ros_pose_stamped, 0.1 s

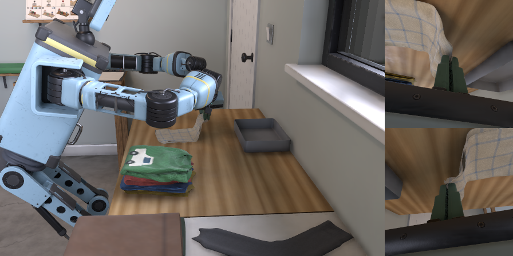R 583 -68 96, 5 50 -86, -100 0 -6, 2. L 583 14 97, 4 -50 -86, 100 0 5, 3. Base. Camera 268 -1474 602, 17 92 -36, 98 -18 0
right_pose: {position: {x: 0.5825, y: -0.0681, z: 0.0965}, orientation: {x: -0.687, y: 0.678, z: 0.164, w: 0.203}}
right_gripper: {position: 0.0019}
left_pose: {position: {x: 0.5832, y: 0.0144, z: 0.0966}, orientation: {x: 0.688, y: 0.677, z: -0.166, w: 0.200}}
left_gripper: {position: 0.0025}
base: {forward: 0.0000, left: 0.0000, turn_left: 0.000}

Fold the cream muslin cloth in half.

right_pose: {position: {x: 0.5703, y: -0.0680, z: 0.1024}, orientation: {x: -0.690, y: 0.674, z: 0.164, w: 0.208}}
right_gripper: {position: 0.0000}
left_pose: {position: {x: 0.5699, y: 0.0147, z: 0.1016}, orientation: {x: 0.687, y: 0.680, z: -0.160, w: 0.202}}
left_gripper: {position: 0.0051}
base: {forward: 0.0000, left: 0.0001, turn_left: 0.000}
